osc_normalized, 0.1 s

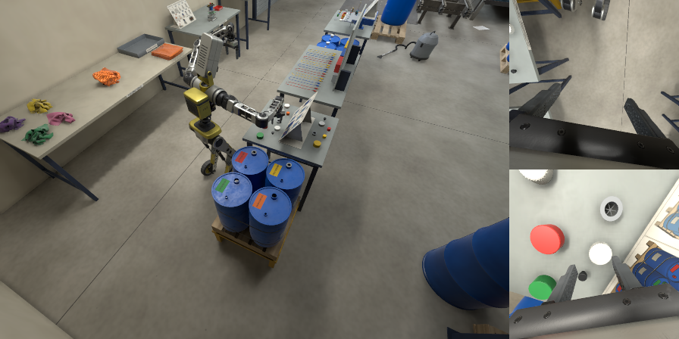R 353 -446 81, 0 0 -100, 82 -57 0, 60. L 469 168 386, 0 0 -100, 0 100 0, 110. Base. Camera -788 -1232 1257, 45 40 -80, 67 -74 1

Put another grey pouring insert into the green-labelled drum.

[0.129, 0.050, -0.003, 0.000, 0.000, 0.000, -0.09, 0.000, 0.000, 0.000, 0.000, 0.000, 0.000, -1.00, 0.000, 0.000, 0.000]
